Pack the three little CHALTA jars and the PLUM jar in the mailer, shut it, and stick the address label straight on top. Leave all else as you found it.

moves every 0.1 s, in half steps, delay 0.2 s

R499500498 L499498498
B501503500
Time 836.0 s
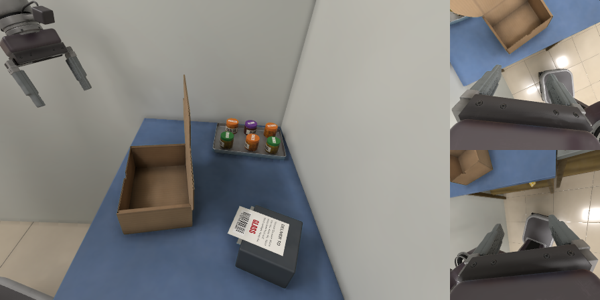C538 R395570262529590533513530406094e327471243 L414566371538590479443505418094e355471344

B504512499
B509525499
B513537498
B516547498
B519555497
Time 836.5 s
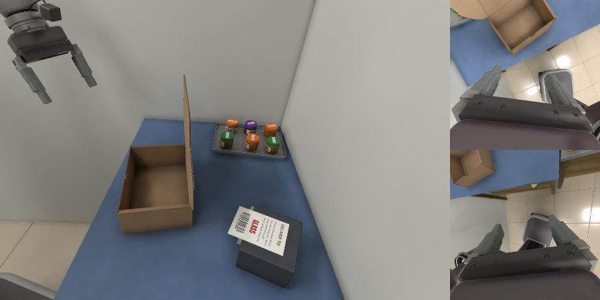C538 R400570269529590533513531406094e333471251 L420566378538590479443505418094e361471352

R501498502 L501500502 B521559497
B521561497
B520560497
B519556497
B518550498
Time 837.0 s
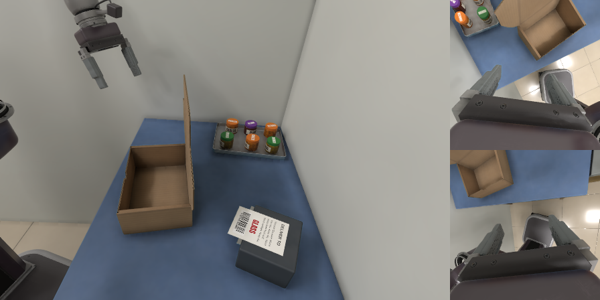C538 R420570296529590532511530405094e351471278 L440567404537590478442505419094e380471378

B515542498
B511531498
B506518499
hold
hold
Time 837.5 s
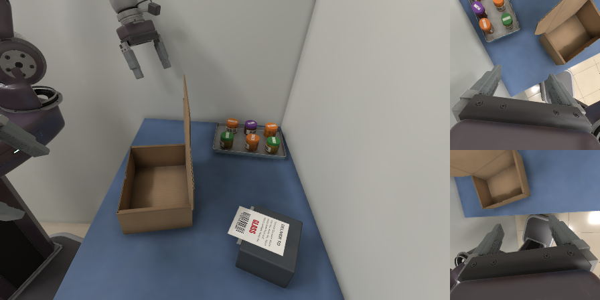C538 R433570312529590532511530405094e364471294 L454567421537590478441504419094e393471394

hold
hold
hold
R506500499488486493490 L511504508511512499467
R511498490474470483500 L521508512523526498500
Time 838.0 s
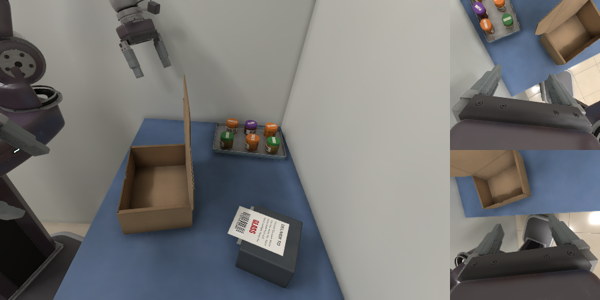C538 R432570312530590532511530405094e364471294 L453566420537590478441505419094e393471394

R516498488463456473500 L535514519534538497500
R521498488456450468500 L546520527543548497500
R523496489453446467500 L555522532549556497500
R526494490454446464500 L560522533549558497500
R526494490454446464500 L564522532549558497500
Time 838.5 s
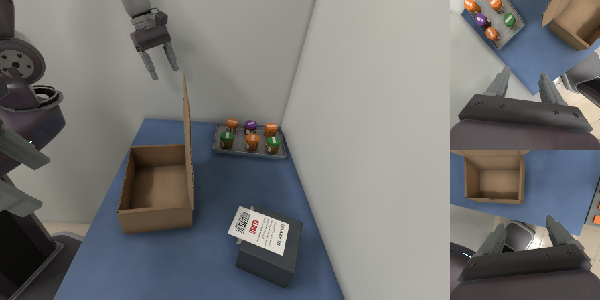C538 R437569310542589516550492414084e362471295 L463571427533594495417527451061e400473397

R526494490454444464500 L566524531550558494500
R529494491457444465500 L570526526550560494500
R530492493457444465500 L572528526548560495500
R530492493457444465500 L575532522547562496500
R531492494459444464500e519510498 L576538515547562496500
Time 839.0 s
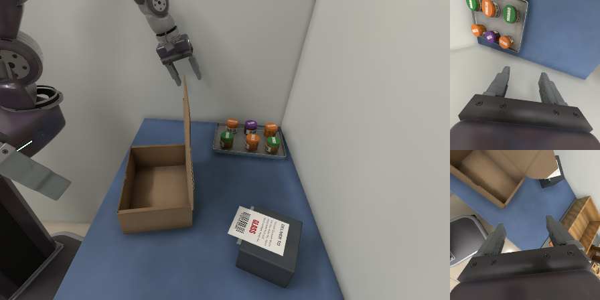C538 R445568308565576509572443461084e363472296 L481578435539591516408537516061e414478401

R531492496457440470500e524512495 L574544507546564494500
R531492496455438475500 L572548499544566495500e564542518
R531494494450436479500e533504491 L566554491541568494500
R529498495448436483500e531506490 L561562484539566493500
R528498493447436485500e526508490 L554564479536564492500
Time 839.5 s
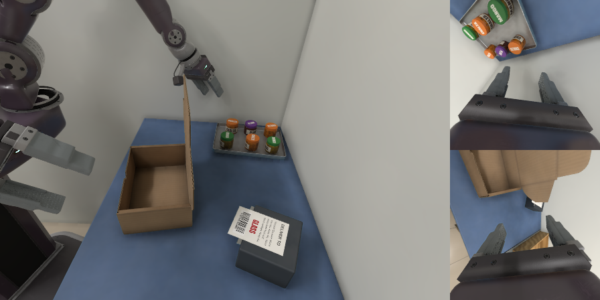C538 R454566307575562521556422528084e370473295 L501591437554581523438521576061e430489406

R528494493446438484500e526504490 L546556476531558492500
R526496494446438484500e526504490 L533544480523544492500
R524498495446436484500e526504490 L520530486514530493500
R523498493446436484500 L508514494509516496500
R522498494447436481500
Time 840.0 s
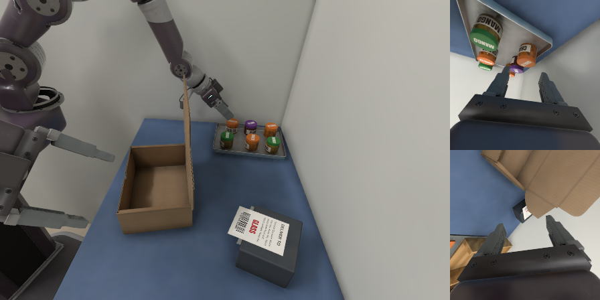C538 R462566306569565532511447584084e377475292 L512605432567573513479502598061e441503410

R523498493447438481500
R521498492449440482500
R517498494457448485500
R514496496470460488500
R505498497484478494500
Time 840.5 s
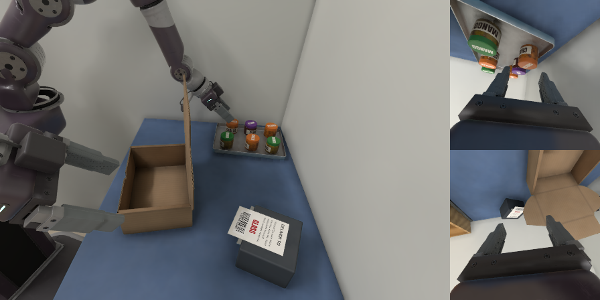C538 R468566305561570537455493589084e383477290 L513606432568572513481500598061e441504410

hold
hold
hold
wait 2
R496496497 L496496497
hold
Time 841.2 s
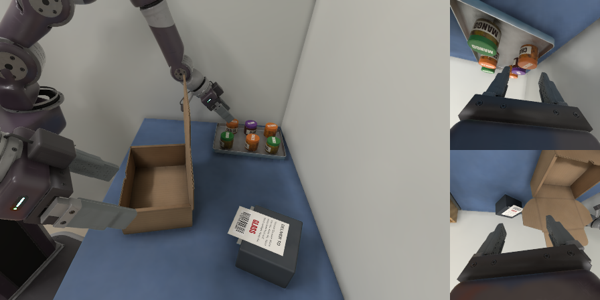C538 R469566304559571537447500585084e385477290 L513606432568572513481500598061e441503410

hold
hold
R497498499 L505508502
L514520507500502500500
L519532507
L519540507
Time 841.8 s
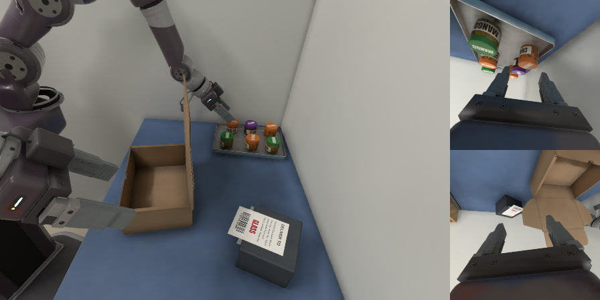C538 R469566304559571537447500585084e384477290 L513607432568572513481500598061e442506411

L515536504
L512528501
L504514500
hold
hold
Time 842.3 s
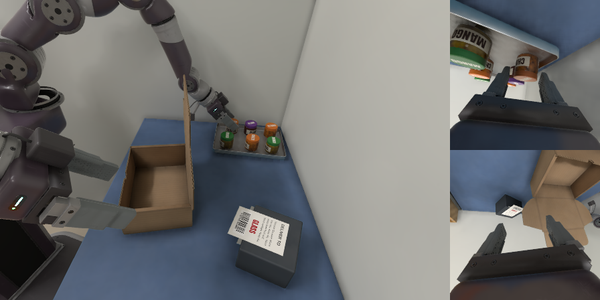C538 R469566304559571537447500585084e384477290 L518617433568572512482500598061e447514413

L497496499500500500474
hold
L499498498
hold
hold
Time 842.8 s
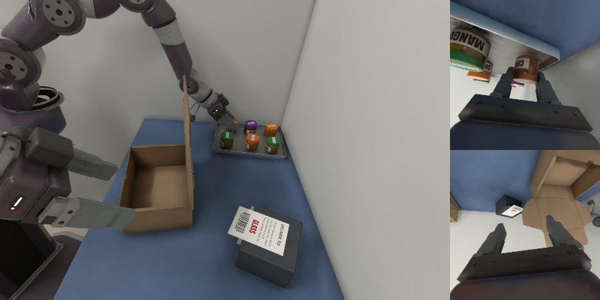C538 R469566304559571537447500585084e384477290 L518617433568572512482500598046e447514413

L497498499
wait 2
L497476499
L495452498
L482426495500498500500
L464412490500496500500
L439418483500492500500
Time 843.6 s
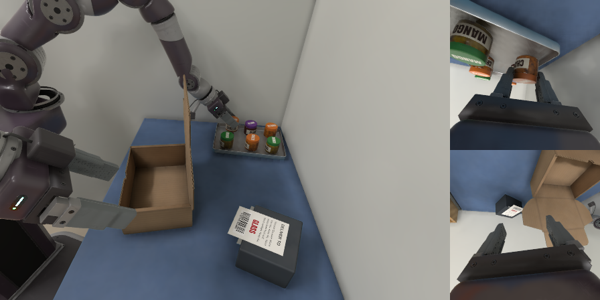C538 R469566304559571537447500585084e384477290 L518611433568572512482500598046e443507411

L417438475500488500500
L403460468501488502500
L399476464499488503500
L400490457499490503500
L401498450499492503500
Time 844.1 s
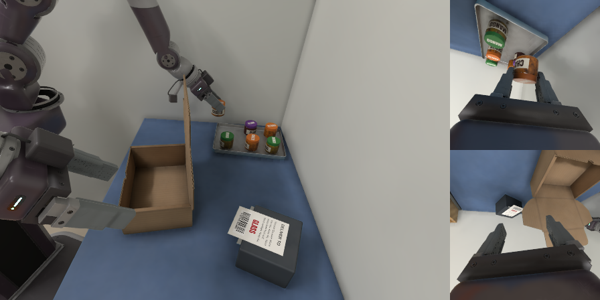C538 R469566304559571537447500585084e384477290 L499594427566573518473500596046e428490403

L405500441500496504500
L410496432498500505500
Re500498500 L420490421499506503500e448478456
Re500496500 L433484410498510501500e438484450
L450484400500512500500e449486449
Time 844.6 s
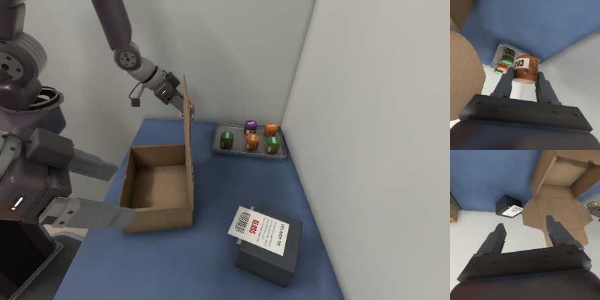C538 R469566304559571537447500585084e384477290 L474593412563575521469500595046e417483393

L466486392499514498500e465488446
Re500498500 L485492390498514496500e473498448
L500496387498512496500e490504445
L510500387499510498500e507506441
L518502385499508498500e515510438
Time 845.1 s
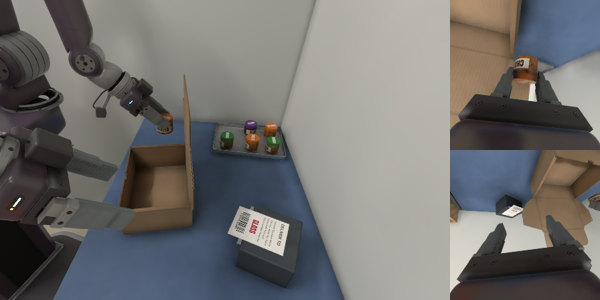C538 R469566304559571537447500585084e385477290 L466590385566573514479500598046e409481379

L524504387499506498500
L525506389497506499500
L527510394497504499500
L527516403
L523522432
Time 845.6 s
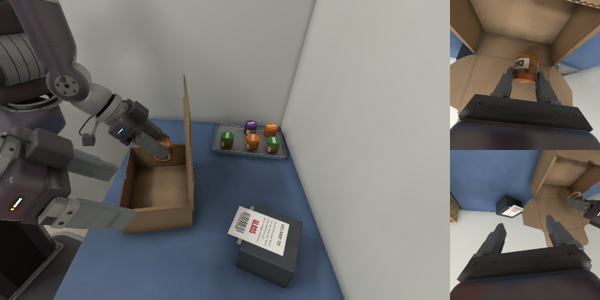C538 R469566304559571537447500585084e385476290 L472592357568573511484499599046e414485362

L516526464
L509518487
Re496506500 Le508508494
hold
hold
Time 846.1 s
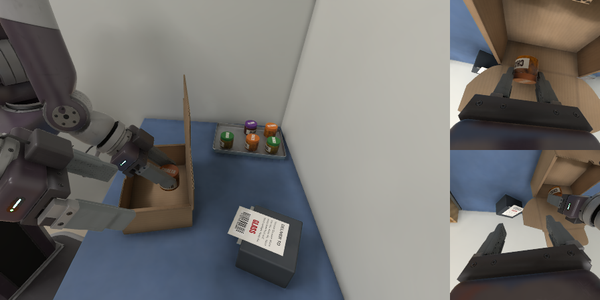C538 R469566304559571538447500585084e385477290 L477597344568572511485500599046e419490354

hold
L500514500
L504534503499500498500
L504552505
L505562506
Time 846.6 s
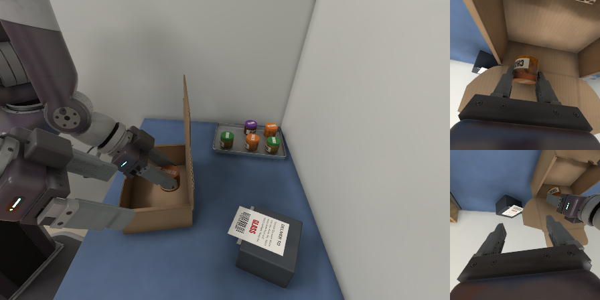C538 R468566304559571538447500585084e384477290 L477600344568572511485500599046e421493353

L503558505
L500546504
L497534504
L497524504500500500513
L498512501
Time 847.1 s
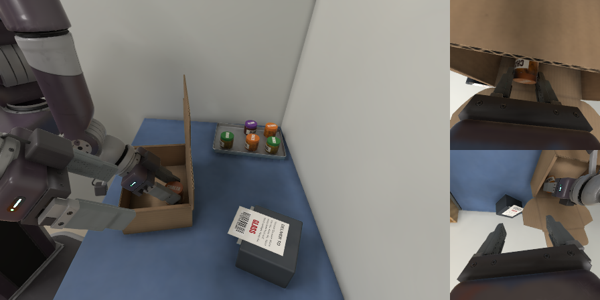C538 R469566304559571538447500585084e384477290 L479614346569572510485500599046e429505348

hold
hold
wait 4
L499500503
hold
hold
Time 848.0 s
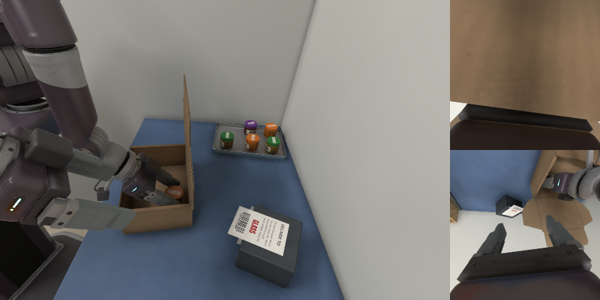C538 R469566304559571538447500585084e384477290 L479617346569572510485500599059e429506347

hold
L494476501
L488452503
L479432521
L472424544
L469440575
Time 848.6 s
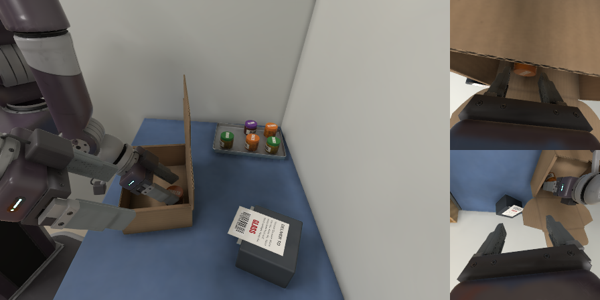C538 R469566304559571538447500585084e384477290 L476608347569572510485500599059e425499351

L470462596502498499500
L473478610
L474484614
L477490615502498499500e488492581
Re496502500 L481494613501498497503e487498584
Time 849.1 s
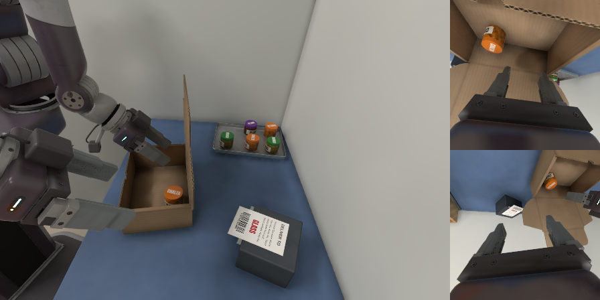C538 R469566304559571538447500585084e384477290 L469598371569572510485501599059e418488370

L487500612502498499500
L498500612
L517504609
L535506605502500499500
L555502598502502499500
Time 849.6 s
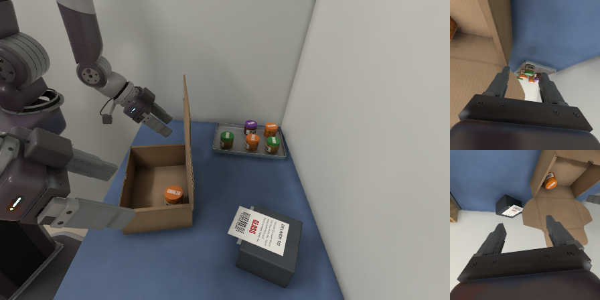C538 R468566304559571538447500585084e384477290 L467598400569571510485501599062e417488392

L572492586502504499500
L584482571501504497500
L594474557502504495500
L601474545502506495500
L606478536502506495500
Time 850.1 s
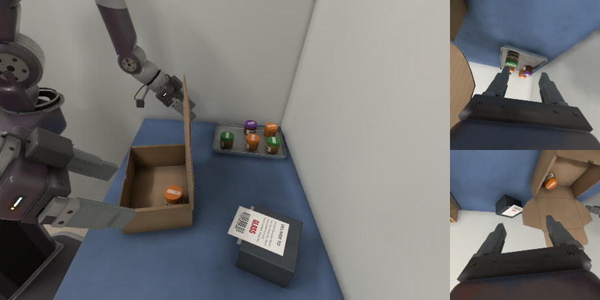C538 R469566304559571538447500585084e384477290 L487596421571570508488501599062e422491404

L609486528502506495500
L611494520501506493500
L612502516501504493500
L612508513499504494500
L611514509500504496500
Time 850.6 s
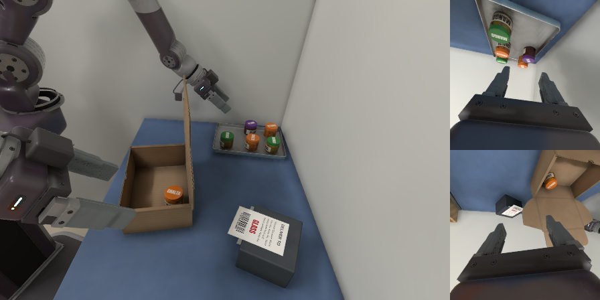C538 R469566304559571537447500585084e384477290 L516594428574567504494500600062e435499409

L610518508502504495500
L605520506502504495500
L596524506500504496500
L568526503
L541526503
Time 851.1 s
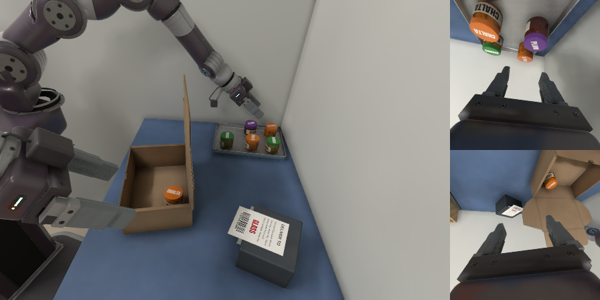C538 R469566304559571537447500585084e384477290 L544600431576565501498500600062e450517411

L518514500501500497500
hold
L499498498
hold
hold
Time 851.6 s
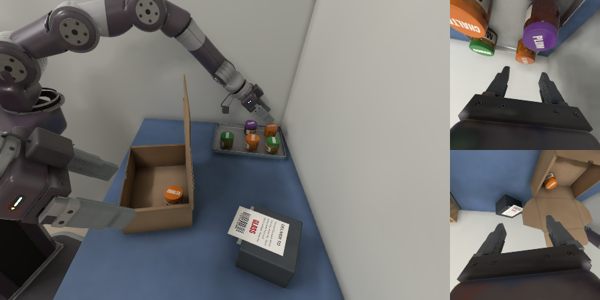C538 R469566304559571537447500585084e384477290 L549604431577564501499500600062e453523411

hold
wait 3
Re510492498 L503512496
L507528497
L512540497
L514544498
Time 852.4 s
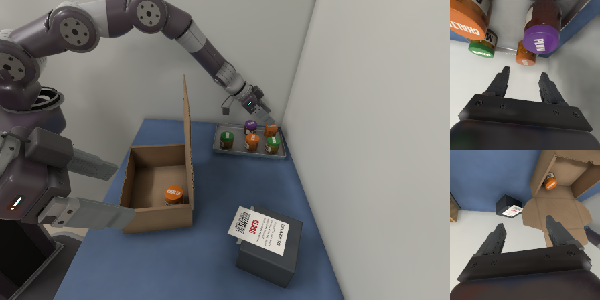C538 R469566304559571538447500585084e385476290 L550607431577564501499500600062e455526412

L514536498499500498500
L512528497
L505514497
hold
hold
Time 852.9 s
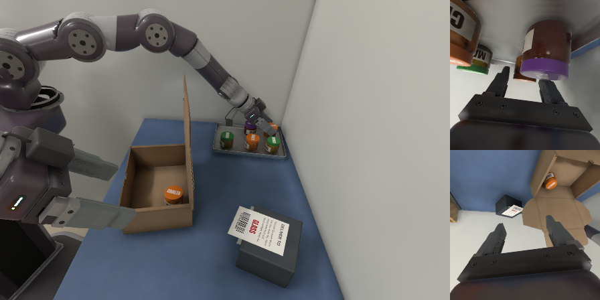C538 R469566304559571537447500585084e385476290 L554617430577564501499500600062e458536412

L497496499500500500474
hold
hold
hold
hold
